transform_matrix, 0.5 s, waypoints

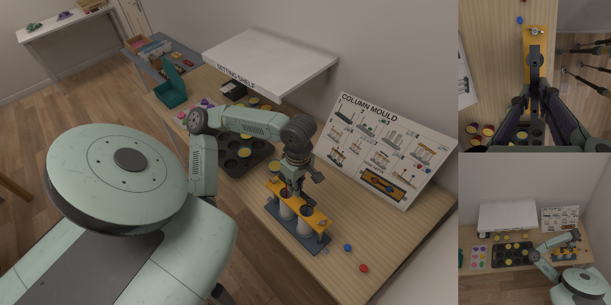R 477 -196 1067, 0 0 -100, -94 35 0, 15. Base. Camera 49 -368 1764, 49 48 -73, 54 -82 -18
matrix: -0.350 -0.937 0.005 0.477 -0.937 0.350 0.002 -0.196 -0.003 -0.004 -1.000 1.067; gripper: 0.015
base: 0.000 0.000 0.000

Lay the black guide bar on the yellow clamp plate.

matrix: -0.349 -0.937 0.004 0.477 -0.937 0.349 0.001 -0.196 -0.002 -0.004 -1.000 1.054; gripper: 0.000
